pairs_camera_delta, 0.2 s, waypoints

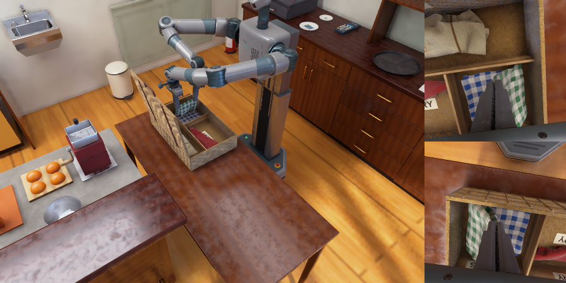R -112 -281 2055, -8 74 67, 58 58 -57, 2. L -225 -222 2002, 3 69 72, -57 -58 58, 2. Base. Camera 1403, -1 -70 -71

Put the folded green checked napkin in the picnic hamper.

R: position x=+3 y=+6 z=-1 rotation rx=-0.1 ry=+0.0 rz=+0.0 grip=+1 | L: position x=+4 y=+5 z=+0 rotation rx=+0.0 ry=+0.1 rz=+0.0 grip=+1 | base forward=+0 left=+0 turn_left=+0.0
